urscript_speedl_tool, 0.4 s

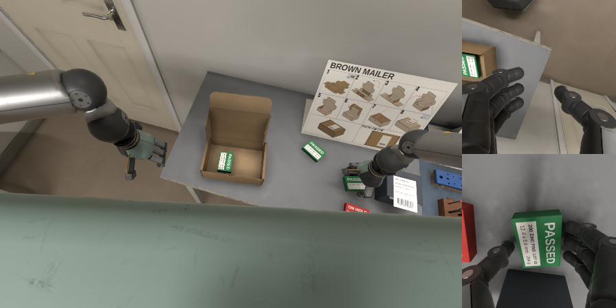R 481 799 240, 10 100 0, 0 0 100, 65, tips 0 -42 145, 23 41 147, 0 41 147, -23 40 147. L -249 615 269, 2 99 12, -100 1 5, 40, tips 0 30 145, 23 -28 146, 0 -28 147, -23 -28 146. Base. Head 3 66. Camera 821, 0 91 41, 100 0 0

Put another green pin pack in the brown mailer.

speedl(in_tool([0.000, 0.000, 0.000, 0.00, 0.00, 0.00]), a=5) # right
rq_move(152) # right
set_thumb([0.000, 0.013, 0.000]) # right
set_index([0.000, -0.014, 0.000]) # right
set_middle([0.000, -0.014, 0.000]) # right
set_ring([0.000, -0.014, 0.000]) # right
speedl(in_tool([0.000, 0.000, 0.000, 0.00, 0.00, 0.00]), a=5) # left
rq_move(175) # left
set_thumb([0.000, 0.000, 0.000]) # left
set_index([0.000, 0.000, 0.000]) # left
set_middle([0.000, 0.000, 0.000]) # left
set_ring([0.000, 0.000, 0.000]) # left
set_base([0.000, 0.000, 0.000])
set_head([0.00, 0.00])
